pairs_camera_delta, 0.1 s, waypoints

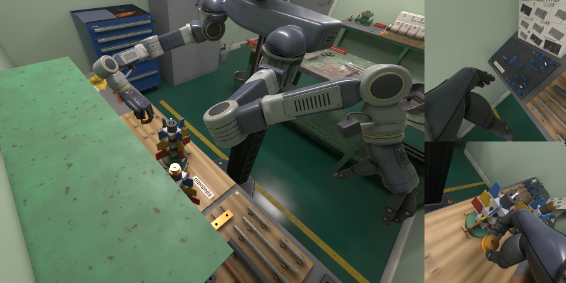R -293 -100 845, -8 68 73, 92 33 -21, 23, tips 14 26 124, 24 64 126, 6 63 125, -10 42 56, -22 41 51. L 325 119 425, -7 67 74, -51 -66 55, 96, tips 15 12 123, 21 -106 124, 4 -106 125, -13 -107 122, -28 -104 102. Base. Camera 791, 7 -67 -74

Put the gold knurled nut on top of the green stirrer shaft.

R: position x=+64 y=-26 z=-45 rotation rx=+0.3 ry=-14.7 rz=-13.9 grip=-15 thumb thumb_x=+3 thumb_y=+19 thumb_z=-5 index index_x=-2 index_y=-11 index_z=-3 middle middle_x=+0 middle_y=-7 middle_z=-3 ring ring_x=+0 ring_y=+0 ring_z=+0 little little_x=+0 little_y=+0 little_z=+0 | L: position x=+0 y=+0 z=+0 rotation rx=+0.0 ry=+0.2 rz=+0.2 | base forward=+0 left=-1 turn_left=+0.0
